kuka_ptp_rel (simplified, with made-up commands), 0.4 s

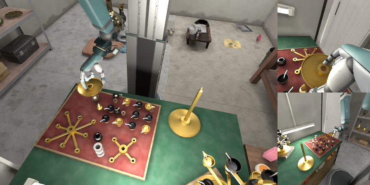R joints 17 86 117 -70 34, 444 -88 163, 33 25 -91, 72 -69 7, 45, tips 14 5 124, 15 86 125, 6 45 63. Torso joints 970. Base. Camera 844 251 700, -61 -19 -77, -33 94 3

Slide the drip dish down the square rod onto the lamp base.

PTP_REL {A1 -11.35, A2 -5.72, A3 6.95, A4 -1.60, A5 0.41}
GRIP(30.3)
SET_thumb({thumb_x 1.5, thumb_y 0.2, thumb_z 0.9})
